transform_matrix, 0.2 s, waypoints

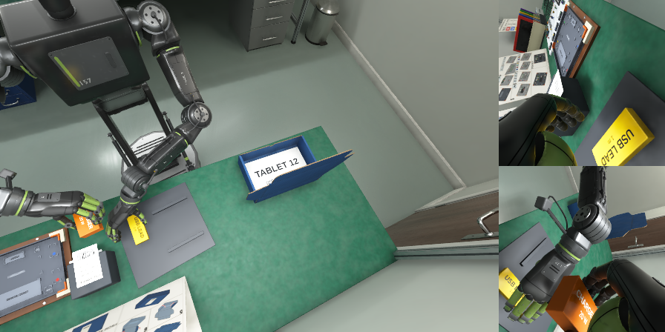R 487 -204 1049, 50 0 -87, 0 100 0, 47, tips 15 16 124, 21 78 125, 4 78 125, -13 76 122, -27 75 109. L 512 -157 869, 50 -3 -87, 6 100 0, 76, tips 15 -1 125, 21 -92 125, 4 -93 125, -12 -93 122, -27 -95 107. Base. Camera 777 72 1740, -28 28 -92, 51 85 10
right matrix: -0.869 -0.002 0.495 0.487 -0.002 1.000 0.002 -0.204 -0.495 0.001 -0.869 1.049; gripper: 0.047; thumb: 0.015 0.016 0.124; index: 0.021 0.078 0.125; middle: 0.004 0.078 0.125; ring: -0.013 0.076 0.122; little: -0.027 0.075 0.109
left matrix: -0.866 0.063 0.496 0.512 0.054 0.998 -0.033 -0.157 -0.497 -0.002 -0.868 0.869; gripper: 0.076; thumb: 0.015 -0.001 0.125; index: 0.021 -0.092 0.125; middle: 0.004 -0.093 0.125; ring: -0.012 -0.093 0.122; little: -0.027 -0.095 0.107
base: 0.000 0.000 0.000

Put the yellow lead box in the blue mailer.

right matrix: -0.869 -0.002 0.495 0.487 -0.002 1.000 0.001 -0.204 -0.495 0.000 -0.869 1.049; gripper: 0.032; thumb: 0.014 0.028 0.122; index: 0.021 0.070 0.124; middle: 0.004 0.075 0.124; ring: -0.012 0.074 0.122
left matrix: -0.866 0.062 0.496 0.511 0.054 0.998 -0.031 -0.156 -0.497 0.000 -0.868 0.839; thumb: 0.015 -0.001 0.124; little: -0.027 -0.094 0.107
